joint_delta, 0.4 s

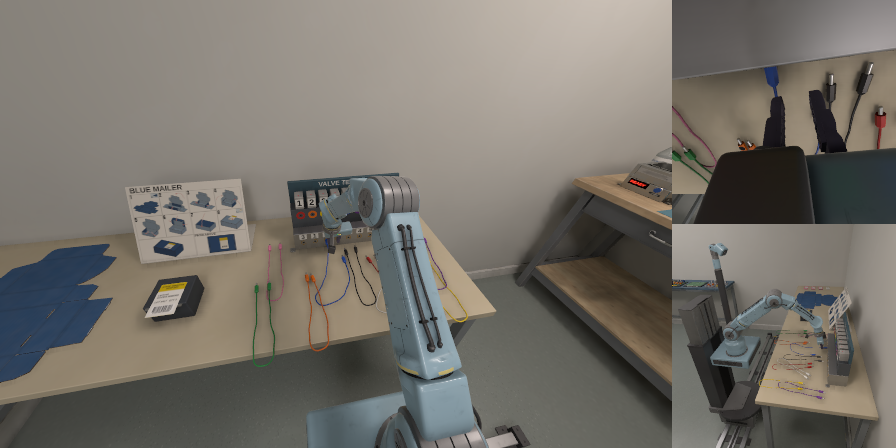R joints 0 46 13 85 -28 40 5, 692 77 68, 26 2 -96, 8 -100 0, 26. Torso joints 470. Base. Camera 25 170 671, 78 -14 -61, -17 -99 0

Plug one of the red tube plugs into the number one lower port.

R660468599616496437288500 B500500500
